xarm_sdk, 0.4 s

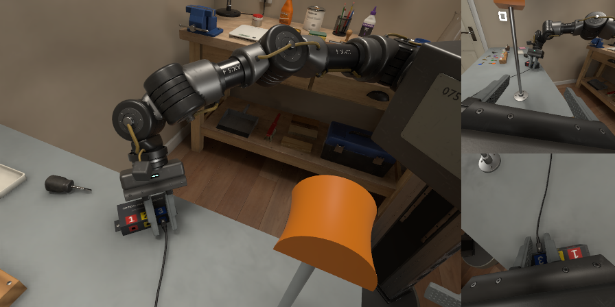R 728 -95 23, -3 53 -85, 100 3 -1, 24. L 500 225 170, 49 -85 -19, -87 -45 -18, 110. Camera 752 211 471, -33 -68 -65, -92 37 8
right.set_servo_cartesian([728.5, -95.1, 22.8, -179.3, -31.8, 91.4])
right.set_gripper_position(185)
left.set_servo_cartesian([500.3, 224.7, 169.5, -135.4, -74.7, -106.0])
left.set_gripper_position(850)

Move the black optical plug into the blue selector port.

right.set_servo_cartesian([727.8, -93.4, 36.0, -179.9, -32.2, 91.8])
left.set_servo_cartesian([500.2, 224.6, 169.6, -135.4, -74.7, -106.1])
